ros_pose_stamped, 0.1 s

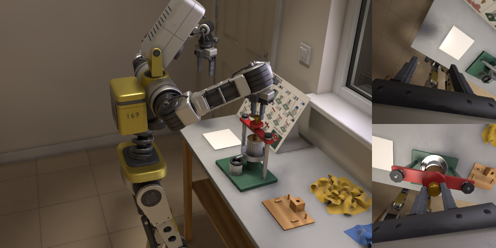R 441 -82 275, 0 0 -100, 48 -88 0, 28. L 370 335 322, 0 0 -100, 35 -94 0, 68. Base. Camera -305 -1435 1074, 27 83 -48, 95 -31 -1
right_pose: {position: {x: 0.4412, y: -0.0821, z: 0.2747}, orientation: {x: -0.969, y: -0.247, z: -0.002, w: 0.001}}
right_gripper: {position: 0.0282}
left_pose: {position: {x: 0.3702, y: 0.3351, z: 0.3221}, orientation: {x: -0.984, y: -0.179, z: 0.002, w: 0.001}}
left_gripper: {position: 0.0683}
base: {forward: 0.0000, left: 0.0000, turn_left: 0.000}

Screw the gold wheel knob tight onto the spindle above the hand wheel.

right_pose: {position: {x: 0.4401, y: -0.0823, z: 0.2737}, orientation: {x: -1.000, y: -0.023, z: -0.002, w: 0.000}}
right_gripper: {position: 0.0000}
left_pose: {position: {x: 0.3700, y: 0.3352, z: 0.3221}, orientation: {x: -0.984, y: -0.180, z: 0.002, w: 0.000}}
